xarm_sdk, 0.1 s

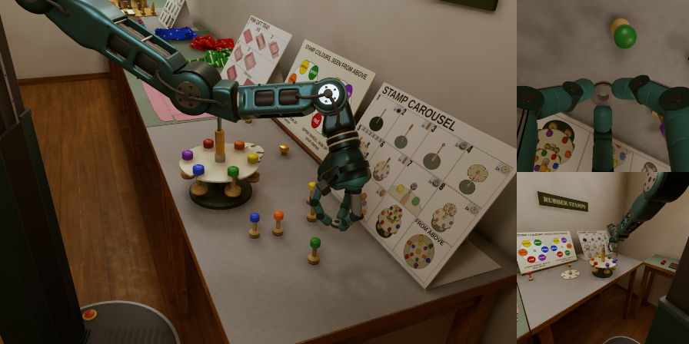R 645 -202 946, 0 1 -100, -41 91 1, 19, tips 0 -18 152, 16 9 152, -15 9 152. Base. Camera 452 -903 1451, 4 87 -49, 100 -3 2
arm.set_servo_cartesian([645.5, -201.8, 946.4, 179.5, -0.1, -155.8])
arm.set_gripper_position(110)
arm.move_thumb(0.0, -18.0, 151.6)
arm.move_index(15.8, 9.1, 151.5)
arm.move_middle(-15.1, 8.7, 151.5)
base.move(0.0, 0.0, 0.0)

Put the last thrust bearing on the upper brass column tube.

arm.set_servo_cartesian([645.5, -201.8, 965.3, 179.5, 0.0, -155.8])
arm.set_gripper_position(27)
arm.move_thumb(0.0, -15.7, 150.2)
arm.move_index(10.5, 6.5, 149.4)
arm.move_middle(-10.0, 6.2, 149.4)
base.move(-0.2, 0.0, 0.0)
